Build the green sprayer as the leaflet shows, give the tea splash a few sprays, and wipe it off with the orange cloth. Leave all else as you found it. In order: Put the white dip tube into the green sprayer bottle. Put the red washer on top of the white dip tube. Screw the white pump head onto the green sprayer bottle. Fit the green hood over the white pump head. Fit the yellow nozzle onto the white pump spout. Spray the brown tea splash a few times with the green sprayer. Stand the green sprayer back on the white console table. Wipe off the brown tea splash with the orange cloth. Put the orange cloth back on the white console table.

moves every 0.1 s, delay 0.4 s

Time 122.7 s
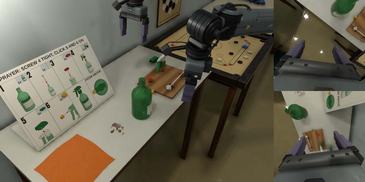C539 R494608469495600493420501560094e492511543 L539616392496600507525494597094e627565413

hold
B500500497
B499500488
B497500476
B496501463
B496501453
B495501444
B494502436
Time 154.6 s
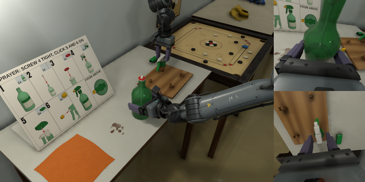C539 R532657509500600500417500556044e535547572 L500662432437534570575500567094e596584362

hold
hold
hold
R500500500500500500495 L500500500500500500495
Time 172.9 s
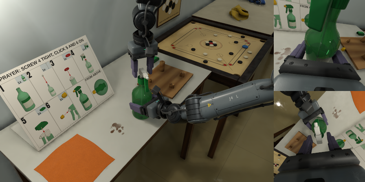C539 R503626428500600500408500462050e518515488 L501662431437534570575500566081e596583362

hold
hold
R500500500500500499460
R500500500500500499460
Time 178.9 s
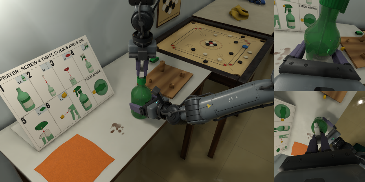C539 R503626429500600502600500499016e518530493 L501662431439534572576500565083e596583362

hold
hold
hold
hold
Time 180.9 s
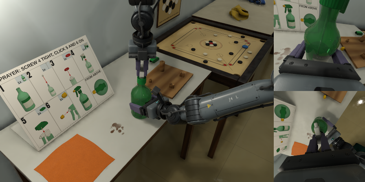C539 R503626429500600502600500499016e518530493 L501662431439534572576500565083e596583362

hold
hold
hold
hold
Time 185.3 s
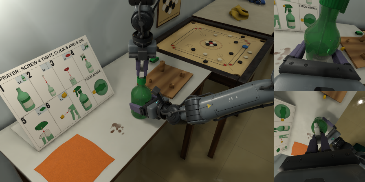C539 R503626429500600502600500499016e518530493 L501662431439534572576500565083e596583362

hold
hold
hold
hold
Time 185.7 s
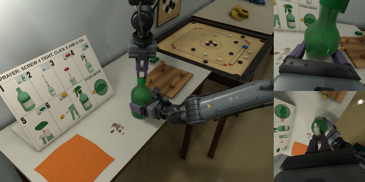C539 R503626429500600502600500499016e518530493 L501662431439534572576500565083e596583362

hold
hold
hold
hold
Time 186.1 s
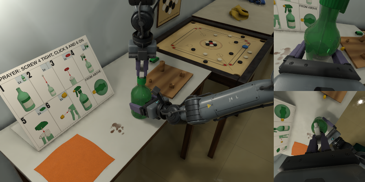C539 R503626429500600502600500499016e518530493 L501662431439534572576500565083e596583362

hold
hold
hold
hold
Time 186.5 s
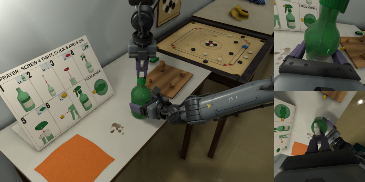C539 R503626429500600502600500499016e518530493 L501662431439534572576500565083e596583362

hold
hold
hold
hold
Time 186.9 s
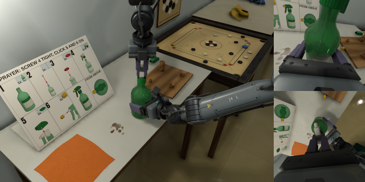C539 R503626429500600502600500499016e518530493 L501662431439534572576500565083e596583362

hold
hold
hold
hold
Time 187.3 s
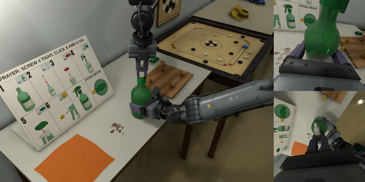C539 R503626429500600502600500499016e518530493 L501662431439534572576500565083e596583362

hold
hold
hold
hold
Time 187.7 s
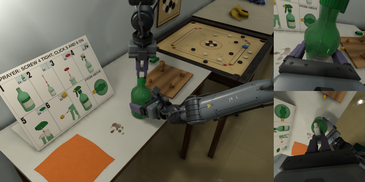C539 R503626429500600502600500499016e518530493 L501662431439534572576500565083e596583362

hold
hold
hold
hold
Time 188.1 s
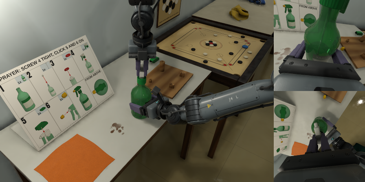C539 R503626429500600502600500499016e518530493 L501662431439534572576500565083e596583362

hold
hold
hold
hold
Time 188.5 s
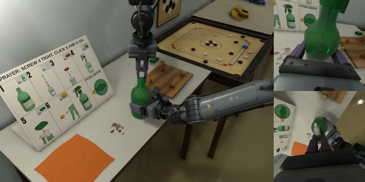C539 R503626429500600502600500499016e518530493 L501662431439534572576500565083e596583362

hold
hold
hold
hold
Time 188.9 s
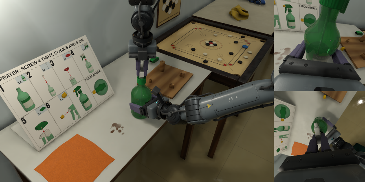C539 R503626429500600502600500499016e518530493 L501662431439534572576500565083e596583362

hold
hold
hold
hold
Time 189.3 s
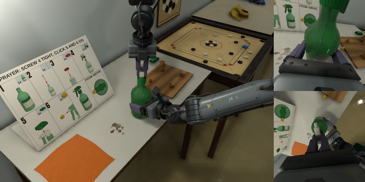C539 R503626429500600502600500499016e518530493 L501662431439534572576500565083e596583362

hold
R501500498498502500530 L498500501499498500510
hold
hold
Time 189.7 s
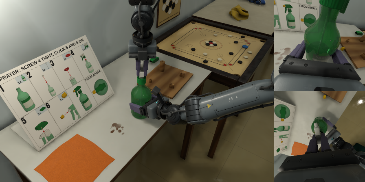C539 R503626429500600502600500499016e518530493 L501662431439534572576500565083e596583362

L498500501
hold
hold
R500499500 L501499498
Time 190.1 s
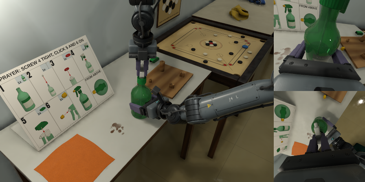C539 R503626428499600501600501499021e518530493 L501662431439534571576500565089e596583361

R500491500e498491502 L508493490
R500480500e496480502 L516486481
R500475499e496475503 L520483476
R500476502500499500500e495474502 L520482477
